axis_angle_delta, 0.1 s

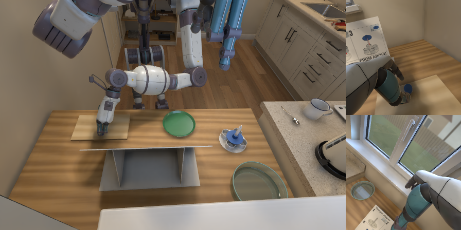R 766 5 601, 0 0 -100, 100 0 0, 83, tips 21 -14 152, 22 125 154, 9 55 93. L 497 -314 67, -6 -33 -94, -99 16 1, 27, tips 21 -25 153, 22 -91 155, 9 -55 93. Base. Camera 1060 -165 761, -61 23 -76, 28 96 6

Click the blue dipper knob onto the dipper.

right position: 0.0 0.0 0.0; thumb: 0.0 0.0 0.0; index: 0.0 0.4 -0.2; middle: 0.0 0.0 -0.1
left position: -0.1 -0.6 -2.0; rotation: -0.74 -0.59 0.31 0.1; gripper: 1.4; thumb: 0.0 -1.0 0.0; index: 0.1 1.1 0.0; middle: 0.0 0.0 0.0
base: 0.0 0.0 0.0
